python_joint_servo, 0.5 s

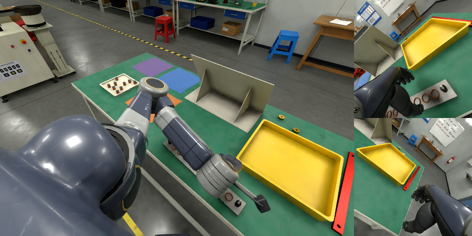R joints 99 74 -78 141 66 -79 36, 336 -276 173, 1 0 -100, 100 4 1, 64, tips 15 7 125, 21 86 125, 4 87 126, -13 87 121, -28 89 109. L joints 32 78 -107 129 34 -93 103, 367 78 80, 0 0 -100, -100 -3 0, 68, tips 15 -5 124, 21 -88 126, 4 -88 125, -13 -89 122, -27 -90 109. Torso joints 525. Base. Head 43 46. Camera 91 54 608, 51 48 -72, 68 -73 0
right.servo_j([1.734, 1.292, -1.368, 2.455, 1.160, -1.378, 0.621])
right.gripper.move(0.064)
right.move_thumb(0.015, 0.007, 0.125)
right.move_index(0.021, 0.086, 0.125)
right.move_middle(0.004, 0.087, 0.126)
right.move_ring(-0.013, 0.087, 0.121)
right.move_little(-0.028, 0.089, 0.109)
left.servo_j([0.552, 1.362, -1.870, 2.248, 0.586, -1.620, 1.791])
left.gripper.move(0.068)
left.move_thumb(0.015, -0.005, 0.124)
left.move_index(0.021, -0.088, 0.126)
left.move_middle(0.004, -0.088, 0.125)
left.move_ring(-0.013, -0.089, 0.122)
left.move_little(-0.027, -0.090, 0.109)
torso.move(0.525)
base.move(0.000, 0.000, 0.000)
head.move(0.750, 0.799)

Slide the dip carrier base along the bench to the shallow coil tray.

right.gripper.move(0.065)
right.move_thumb(0.015, 0.007, 0.124)
left.servo_j([0.585, 1.319, -2.009, 2.254, 0.439, -1.538, 1.794])
left.gripper.move(0.071)
left.move_thumb(0.015, -0.004, 0.124)
left.move_index(0.021, -0.090, 0.126)
left.move_middle(0.004, -0.090, 0.125)
left.move_ring(-0.013, -0.090, 0.122)
left.move_little(-0.027, -0.092, 0.108)
head.move(0.749, 0.799)
